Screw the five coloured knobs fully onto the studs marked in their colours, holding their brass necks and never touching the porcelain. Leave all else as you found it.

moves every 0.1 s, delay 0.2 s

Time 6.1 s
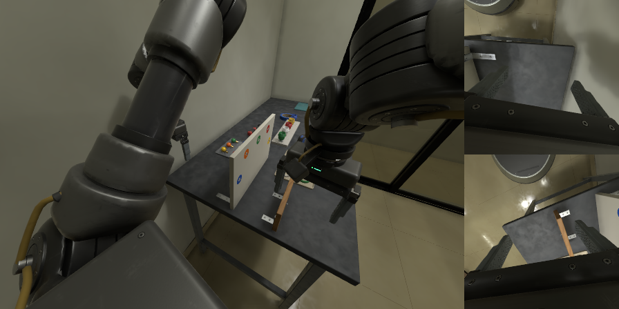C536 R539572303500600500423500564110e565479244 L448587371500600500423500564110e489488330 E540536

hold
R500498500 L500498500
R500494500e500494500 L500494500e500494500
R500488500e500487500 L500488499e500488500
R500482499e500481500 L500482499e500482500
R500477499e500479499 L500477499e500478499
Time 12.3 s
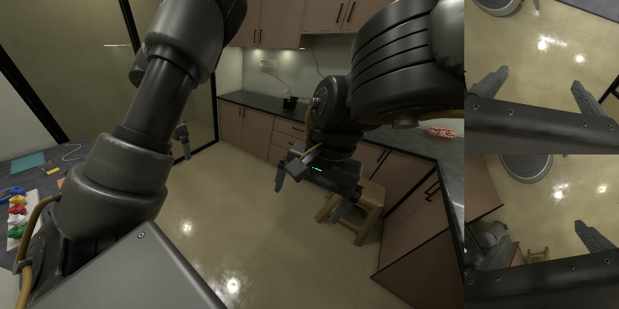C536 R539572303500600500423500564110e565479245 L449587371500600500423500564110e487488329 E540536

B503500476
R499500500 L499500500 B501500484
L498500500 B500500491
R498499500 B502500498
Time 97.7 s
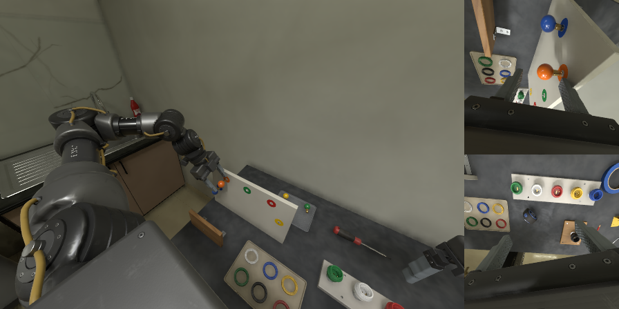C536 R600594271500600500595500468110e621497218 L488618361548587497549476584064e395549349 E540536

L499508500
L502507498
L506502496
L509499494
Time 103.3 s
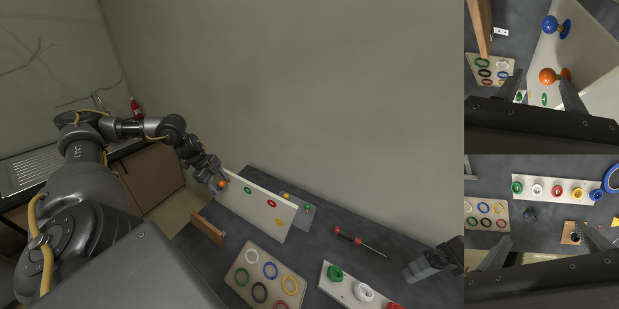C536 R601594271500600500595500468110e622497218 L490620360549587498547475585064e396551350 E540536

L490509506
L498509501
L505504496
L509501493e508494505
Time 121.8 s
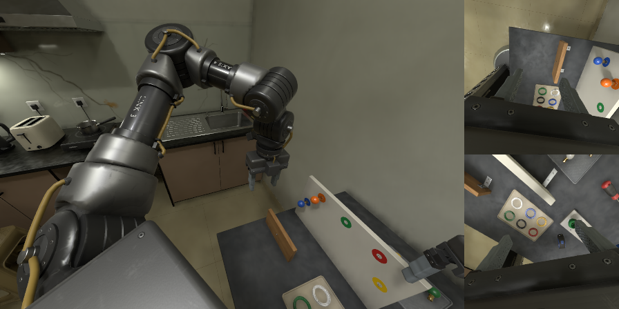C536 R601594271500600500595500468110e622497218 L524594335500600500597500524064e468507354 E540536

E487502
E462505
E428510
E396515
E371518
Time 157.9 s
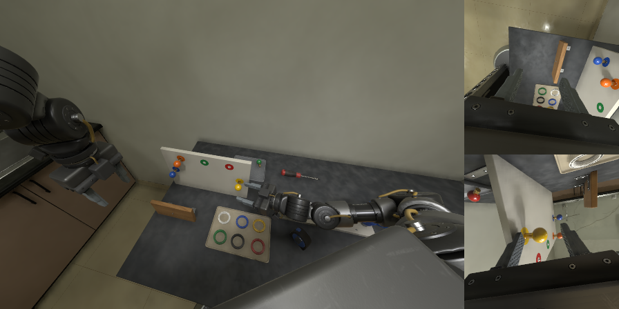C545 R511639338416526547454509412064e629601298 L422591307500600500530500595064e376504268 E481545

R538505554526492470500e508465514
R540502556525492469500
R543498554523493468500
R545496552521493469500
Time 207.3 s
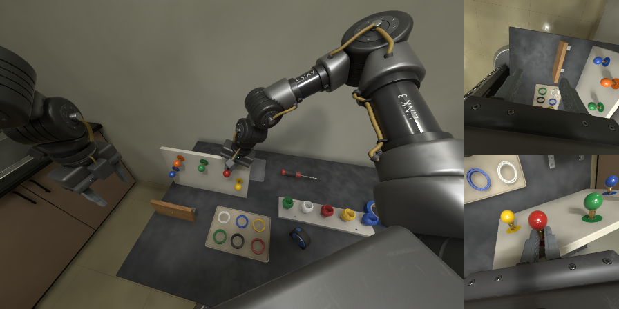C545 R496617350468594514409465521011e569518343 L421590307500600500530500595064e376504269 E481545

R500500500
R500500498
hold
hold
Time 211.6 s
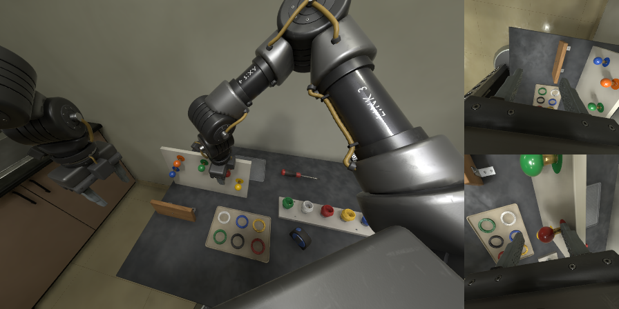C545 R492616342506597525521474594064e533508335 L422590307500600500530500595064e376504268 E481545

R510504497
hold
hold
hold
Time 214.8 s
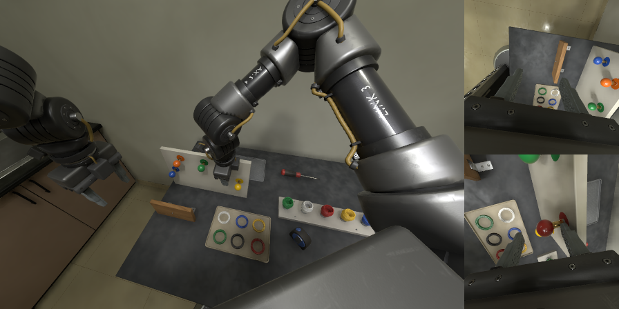C545 R495616341506597525521474594064e535508335 L421590307500600500530500595064e376504268 E481545

R504506499
R511504498
R515504497
R515504497
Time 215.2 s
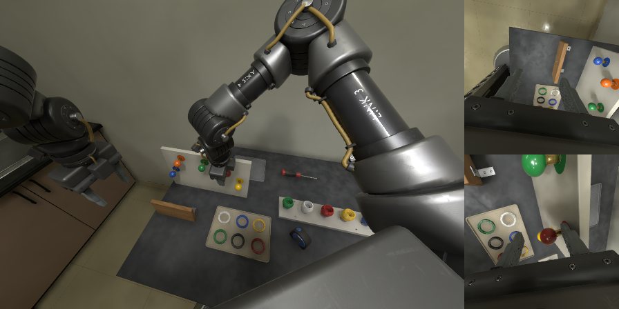C544 R493617342506596526521473594065e533510335 L422590307500600500530500595064e376504269 E481545

R511500498
R504497499
R492496502e495496497
R483498504e488498496
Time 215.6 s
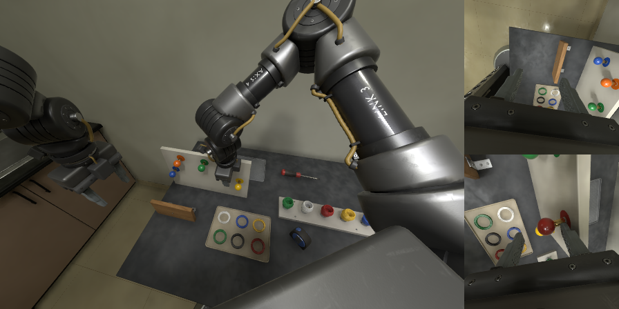C545 R497617341506596526521473594064e536509336 L421590307500600500530500595064e376504269 E481545

R485503503
R495507500
R505506499
R511504498
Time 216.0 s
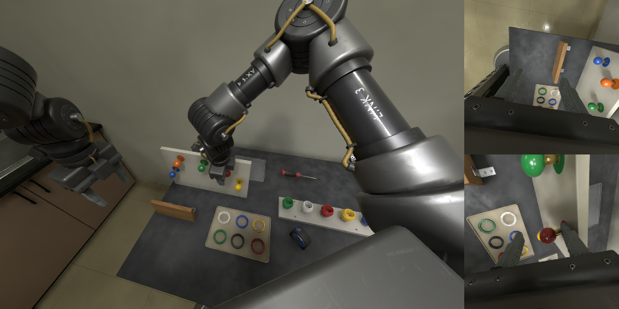C545 R492617342506597525521474594064e533509335 L422590307500600500530500595064e376504269 E481545

R515504497
R515503497
R511500498
R504497499
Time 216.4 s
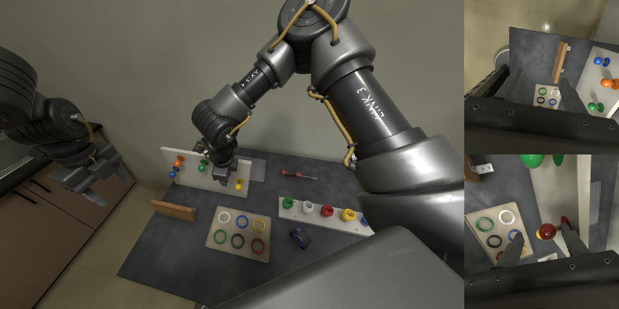C544 R495618341505596527521473594065e534509335 L422590307500600500530500595064e376504269 E481545

R493496501
R484498503
R485503503
R494507501
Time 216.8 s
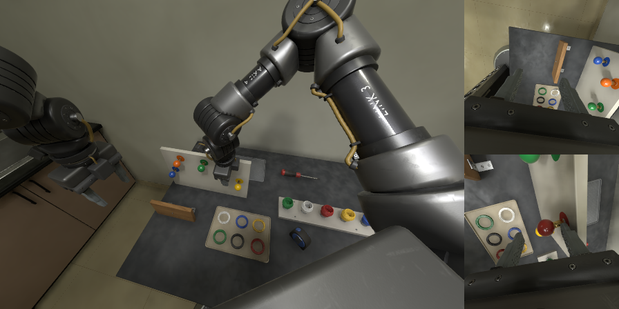C545 R495616341506597525521474594064e535508335 L421590307500600500530500595064e376504268 E481545

R504506499
R511504498
R515504497
R515503497
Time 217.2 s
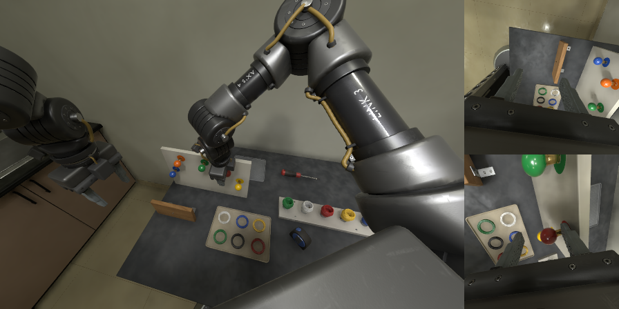C544 R493618342506596526521473594065e533510335 L422590307500600500530500595064e376504269 E481545

R511500497
R504497499
R492496502
R483498504
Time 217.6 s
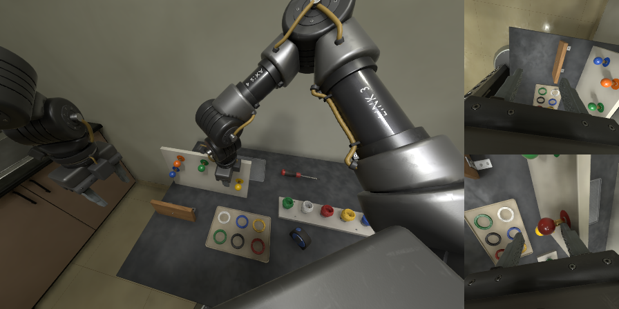C545 R497617341506596526521473594064e536509336 L421590307500600500530500595064e376504269 E481545

R485503502
R494507500e493504500
R504506499e500501501
R511504498e506500502
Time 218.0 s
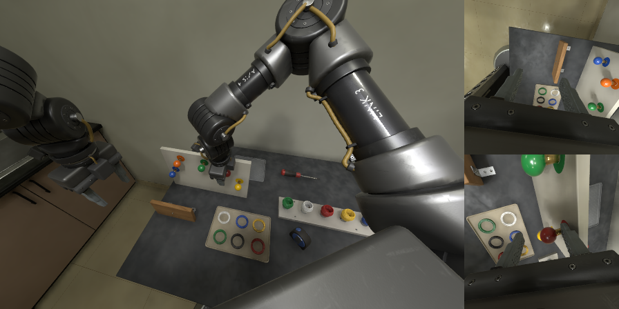C545 R492617342506597525521474594064e533509335 L422590307500600500530500595064e376504269 E481545

R515504497e510500503
R515503497
R511500498
R504497499
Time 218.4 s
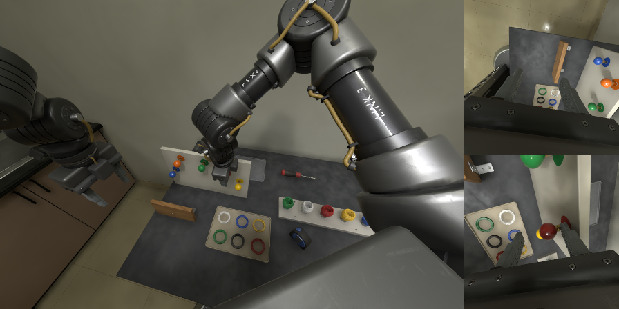C545 R495617341505596527521473594065e534509335 L422590307500600500530500595064e376504269 E481545

R493496502
R484498503
R486503503
R494507501
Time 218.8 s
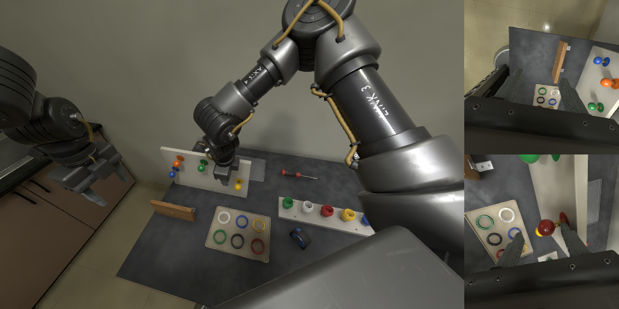C545 R495616341506597525521474594064e535508335 L421590307500600500530500595064e376504268 E481545

R504506499
R511504497
R515504497
R514504497
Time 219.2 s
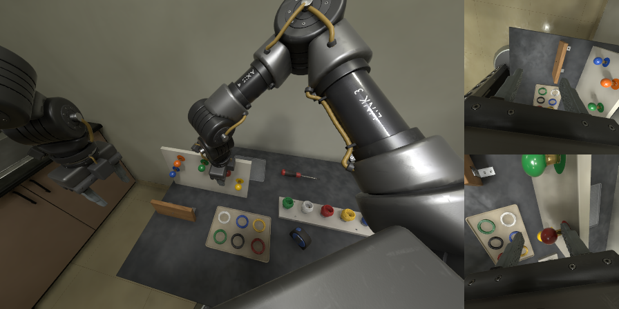C544 R493618342506596526521473594065e533509335 L422590307500600500530500595064e376504269 E481545

R511500497
R504496499
R492496502
R483498503
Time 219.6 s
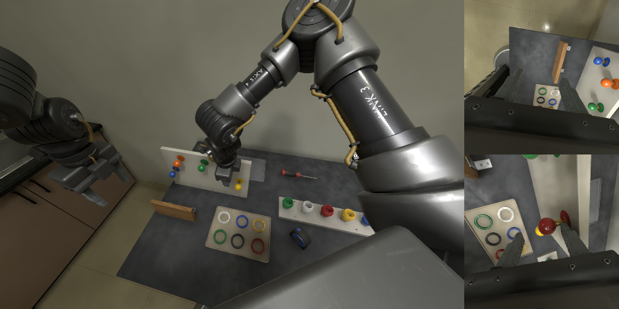C545 R497617341506596526521473594064e536509336 L421590307500600500530500595064e376504269 E481545

R486504502
R494507501
R504506499
R510504498
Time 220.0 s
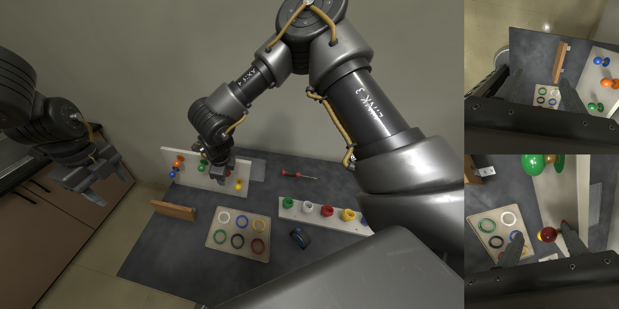C545 R492617342506597525521474594064e533509335 L422590307500600500530500595064e376504269 E481545

R510504498
hold
hold
hold
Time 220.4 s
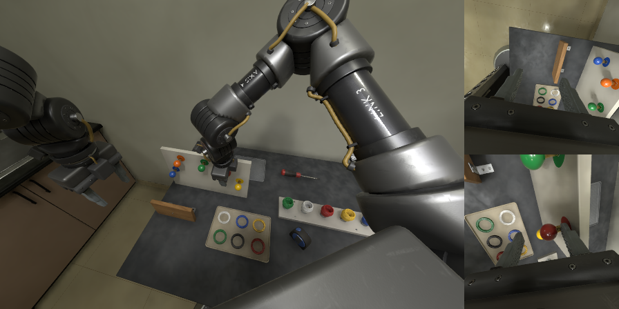C545 R494618341506596527521473594064e534509336 L421590307500600500530500595064e376504269 E481545

R507504498e504499501
R511503497
R510500498
R504496499
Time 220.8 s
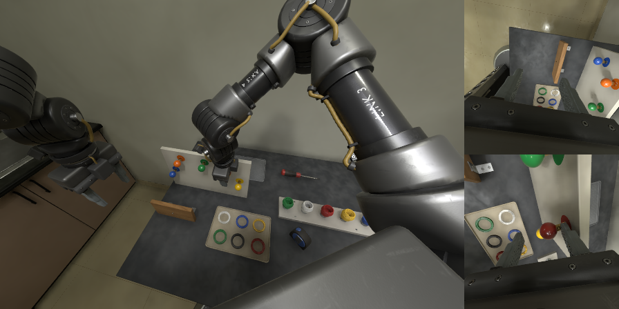C545 R496618341506596527521473594065e534509335 L422590307500600500530500595064e376504269 E481545

R493496502
R484498503
R485504502
R494507501
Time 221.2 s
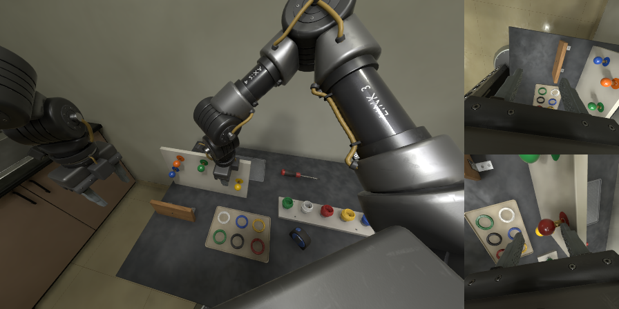C545 R494616341506597525521474594064e535508335 L421590307500600500530500595064e375504268 E481545

R504506499
R511504498
R515504497
R515504497
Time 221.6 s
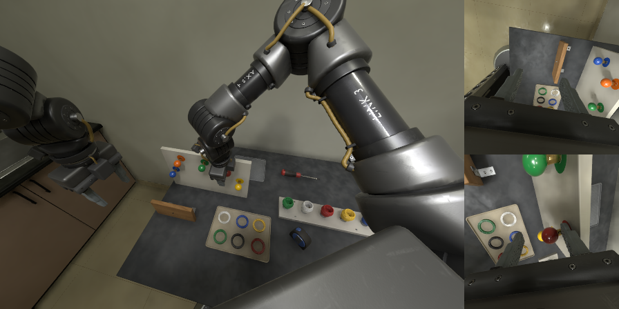C544 R493618342506596526521473594065e533509335 L422590307500600500530500595064e376504269 E481545

R511500498
R504496500
R492496502
R483498503
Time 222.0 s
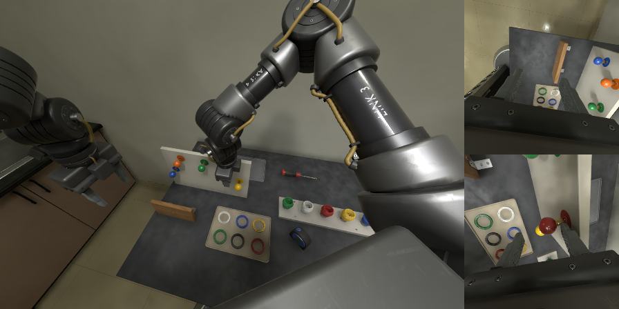C545 R497617341506596526521473594064e536509336 L422590307500600500530500595064e376504269 E481545

R486505502
R496509500
R505508499
R510507498
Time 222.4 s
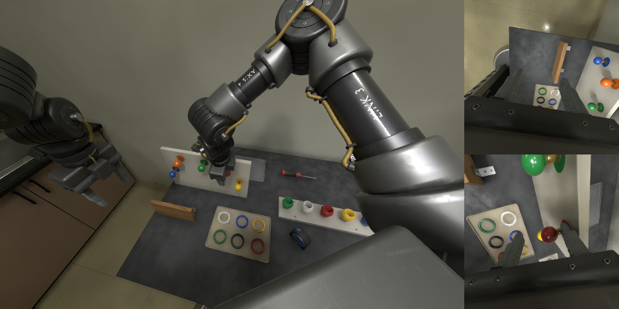C545 R492617342506597525521474594064e533509335 L422590307500600500530500595064e376504269 E481545

R510506498
hold
hold
hold
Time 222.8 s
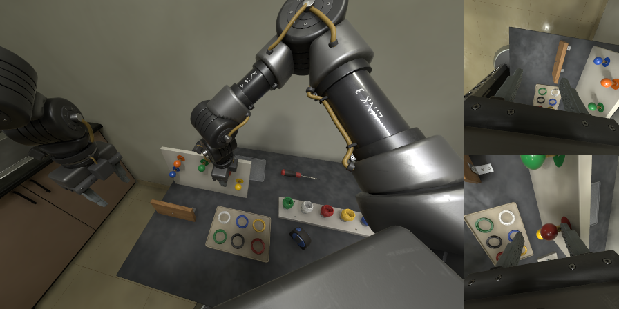C544 R494618341506596527521472594065e533510336 L421590307500600500530500595064e376504269 E481545

hold
R507506499e505501502
R511505498
R510501498
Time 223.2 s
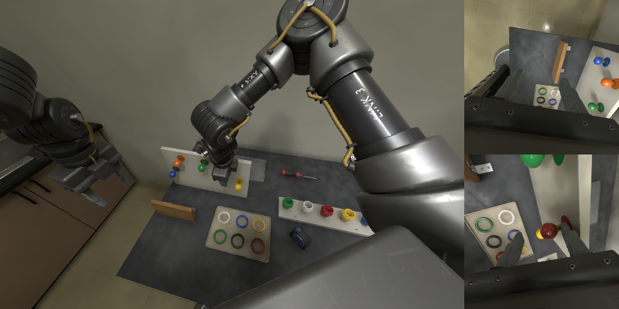C544 R495618341506596527521472594065e534510336 L422590307500600500530500595064e376504269 E481545

R505497499
R494496502
R485498504
R487504502
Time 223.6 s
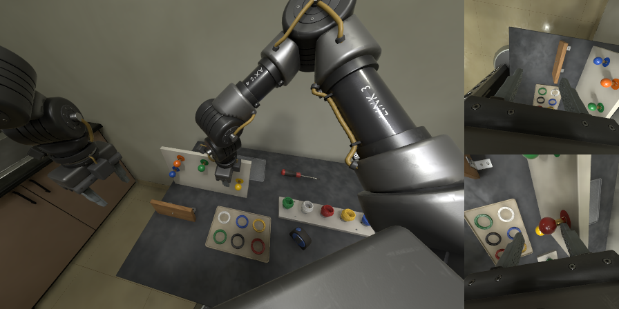C545 R496617341505596526521473594064e535508335 L421590307500600500530500595064e376504268 E481545

R495509500
R504508499
R509507498
R510506498
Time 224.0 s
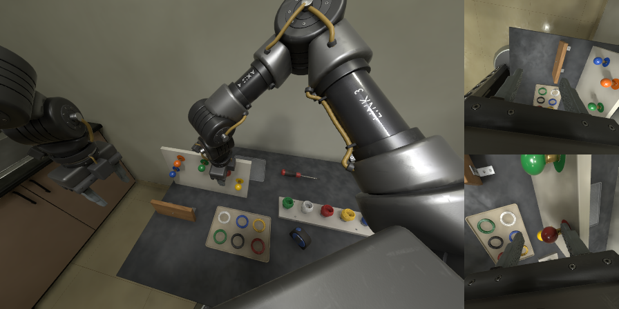C544 R493618342506596526521473594065e533509335 L422590307500600500530500595064e376504269 E481545

hold
hold
hold
hold
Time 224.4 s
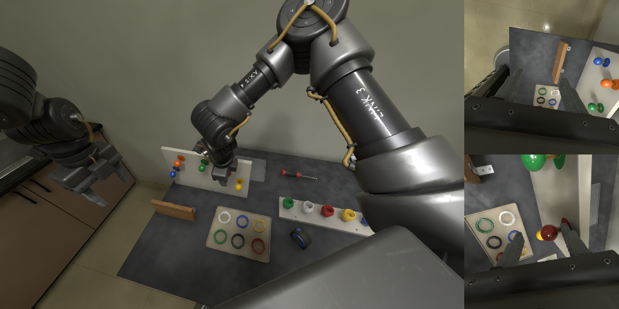C544 R494618342505596527520472594065e534509335 L422590307500600500530500595064e376504269 E481545

R510506498
R513505497
R512501497
R507497499
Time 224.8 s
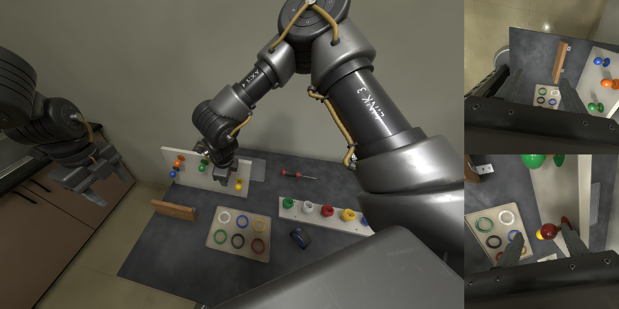C544 R495617341505596528520472594065e535509336 L422590307500600500530500595064e377504269 E481545

R495496502
R484498504
R486508502
R495516500e491511503
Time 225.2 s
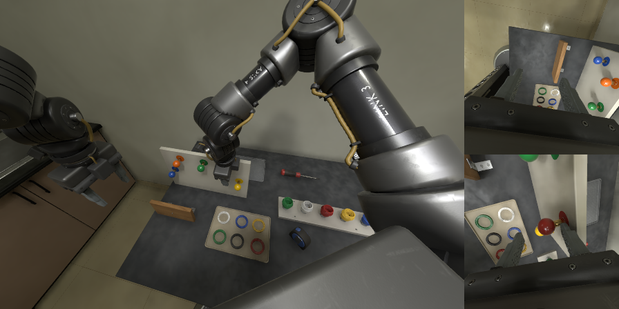C545 R495616341505597525521474594064e535508335 L421590307500600500530500595064e375504268 E481545

R507515498e500507504
R513514497
R517514496
R519513495
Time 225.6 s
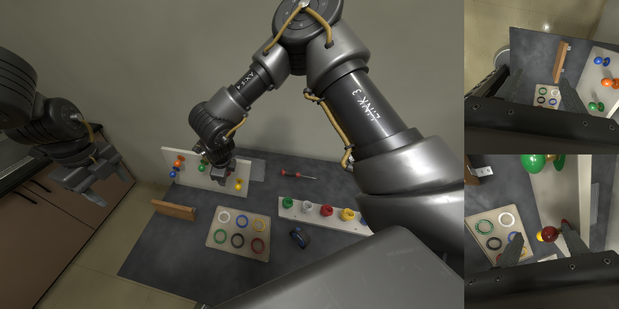C544 R493618343505596529521471593066e532510336 L422590307500600500530500595064e376504270 E481545

R518509496
R516506496 L506498501
R512501498
R506496500 L503499502
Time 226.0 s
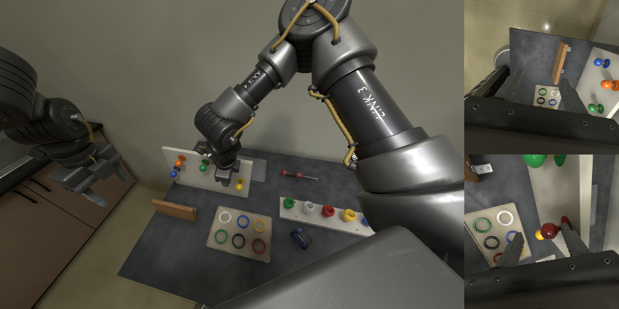C544 R496618341504595530519470594065e535508335 L422591307500600500530500595064e377504269 E481545

R494496503
R482498503 L498500499
R485508501
R495516500
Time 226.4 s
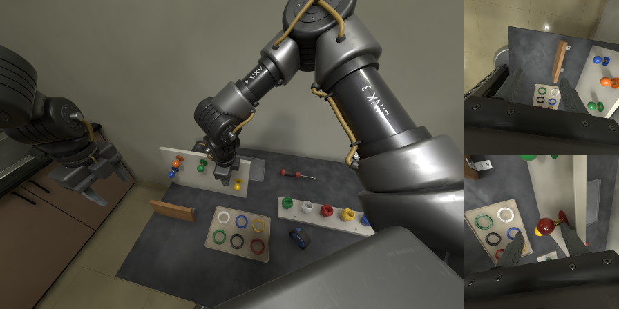C545 R495616341505597526521474594064e535508335 L421590307500600500530500595064e375504268 E481545

R507515498
R512514497
R513514497
R513513497
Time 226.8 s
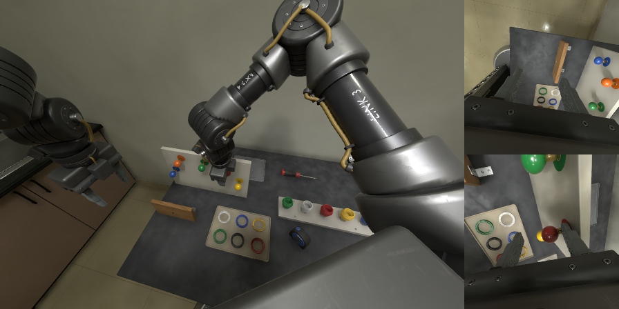C544 R493618343505596529521471593066e532510336 L421590307500600500530500595064e376504270 E481545

hold
R513513497 L505498502
hold
R514513497
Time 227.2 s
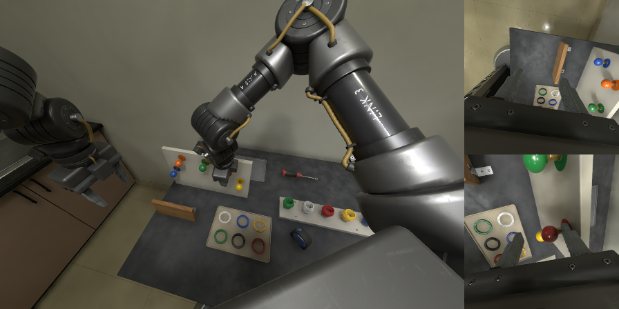C544 R494618342504595530519470593066e534509336 L422590307500600500530500595064e377504269 E481545

R517513497
R518511497
R514508497
R511503498e506499501
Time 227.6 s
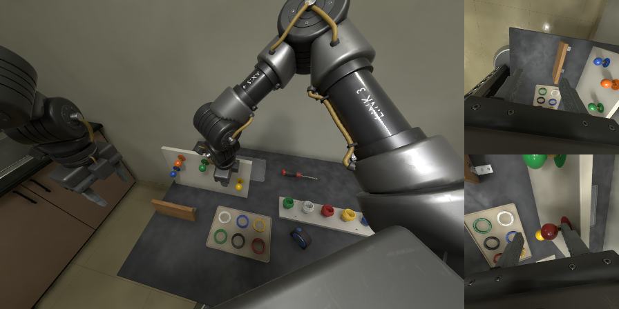C544 R496618342504595530519470593065e535509336 L422590307500600500530500595064e377504269 E481545

R508498499
R505496500
R501496500 L500500500
R498497499 L498501499
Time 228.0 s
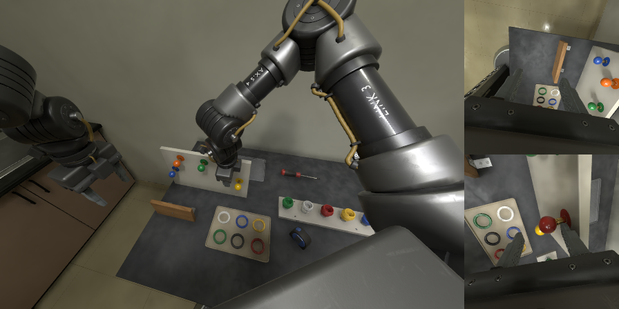C545 R497617340505596526520473594064e535508335 L422590307500600500530500595064e376504268 E481545

R498499499
hold
R501499500 L501500500
R501489498
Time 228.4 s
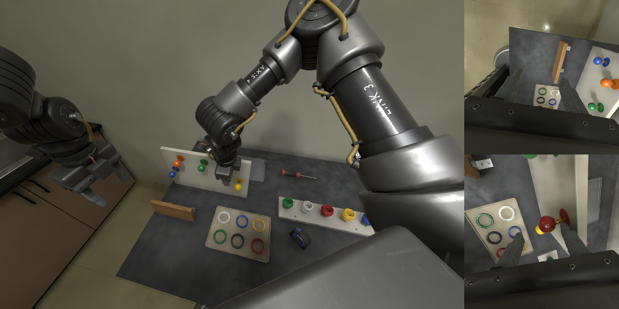C545 R497616340506597525521474594064e536507335 L421590307500600500530500595064e376504268 E481545

R500477494
R498466489
R496461485 L500500499
R496460482e506468478
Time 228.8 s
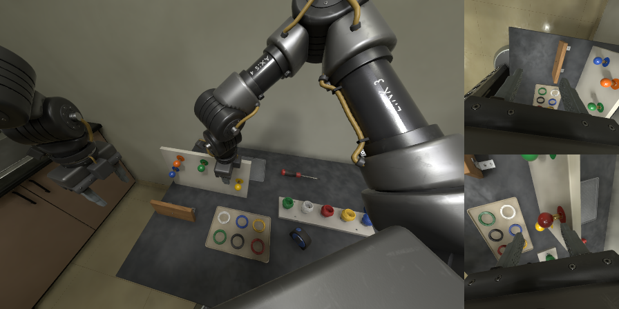C545 R497610339506597525521474594064e537504333 L421590307500600500530500595064e376504268 E481545

R496460481e506468476
R496460481e507471476
R496461481e508474477
R497470485e506480481
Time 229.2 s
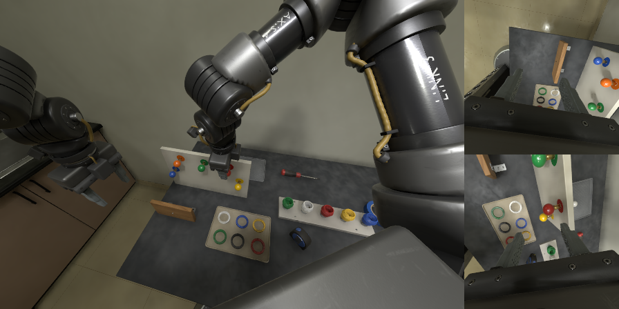C545 R495593332505597525521474594064e540491325 L421590307500600500530500595064e376504268 E481545

R497478489
R498489495
hold
hold
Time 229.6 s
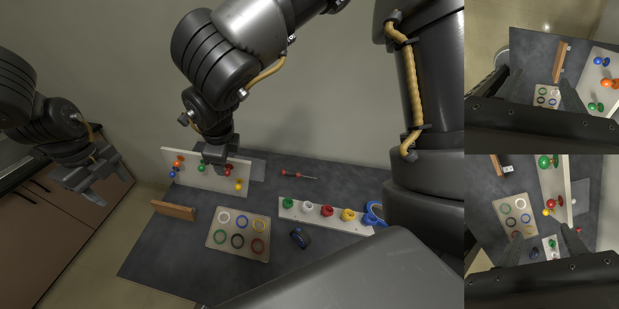C544 R494581326505597526521474594064e543482317 L421590307500600500530500595064e376504269 E481545

hold
hold
hold
hold
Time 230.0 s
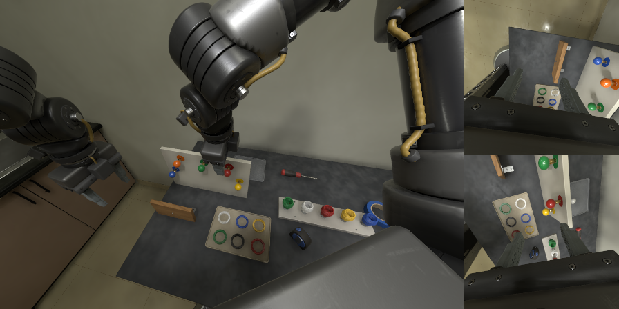C545 R494581326506597525521474594064e543482316 L421590307500600500530500595064e376504268 E481545

hold
hold
hold
hold
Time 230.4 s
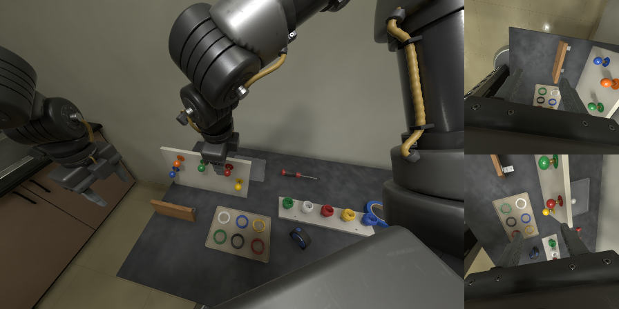C545 R494581326506597525521474594064e543482316 L421590307500600500530500595064e376504268 E481545

hold
hold
hold
hold
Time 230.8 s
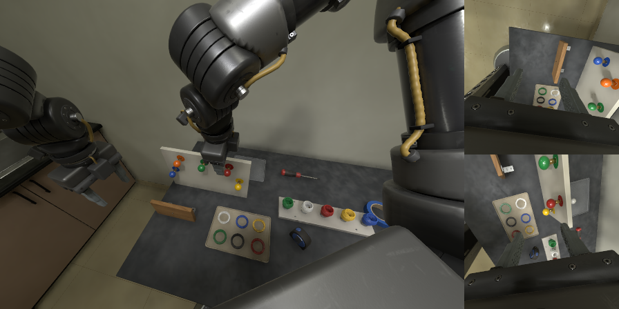C545 R494581326506597525521474594064e543482316 L421590307500600500530500595064e376504268 E481545

done
